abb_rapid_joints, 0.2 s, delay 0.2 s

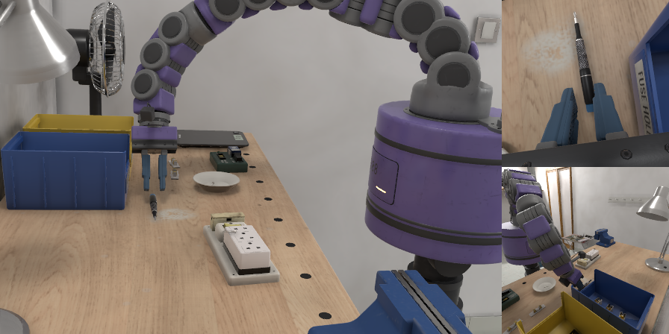R joints 29 25 -7 13 34 22 55, 634 -69 39, -2 48 -87, 100 5 0, 22. Torso joints 200. Base. Camera 617 1091 443, -15 -94 -29, -99 14 6
MoveAbsJ [28.6,25.2,-7.4,12.7,34.3,22.2,54.8], vmax, fine, tool0;
g_MoveTo 22.0;
Set_torso [200.4];
Set_base [0.0,0.0,0.0];

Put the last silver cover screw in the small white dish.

MoveAbsJ [20.1,19.0,-5.8,20.2,44.8,16.4,60.1], vmax, fine, tool0;
g_MoveTo 24.2;
Set_base [-0.1,0.0,0.0];
